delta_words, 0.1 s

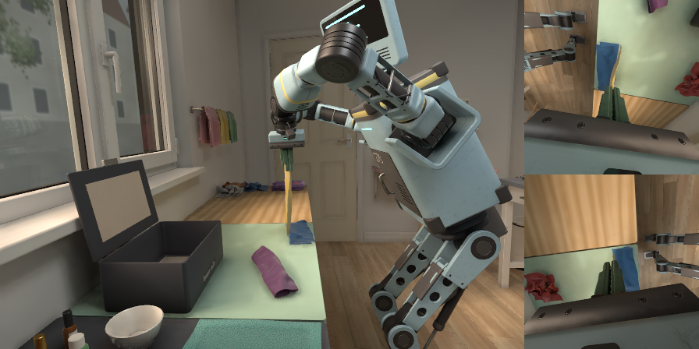R 84 134 1274, 1 98 17, 100 0 -2, 2. L 84 123 1040, 5 97 24, -99 1 17, 2. Base. Camera 389, -1 14 99, 100 5 0

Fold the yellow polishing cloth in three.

R left 6 up 15 tipaway 0 close 2 L left 5 up 14 tipaway 0 open 1 B500500500
